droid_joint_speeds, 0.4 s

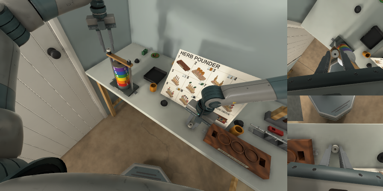R joints 93 44 -122 131 -110 66 -51, 432 -212 15, 0 0 -100, 62 79 0, 26. L joints 100 37 -93 74 -83 96 57, 717 299 263, 0 0 -100, 35 -94 0, 37. Torso joints 709. Base. Head 8 52. Camera 131 11 627, 61 9 -79, 14 -99 0

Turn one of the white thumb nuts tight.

[0.00, 0.00, 0.00, 0.00, 0.00, 0.00, 0.00, 0.84, 0.04, 0.00, -0.08, -0.01, 0.07, -0.04, 2.10, 0.71, -0.001, 0.000, 0.000, 0.000, 0.00, 0.00]
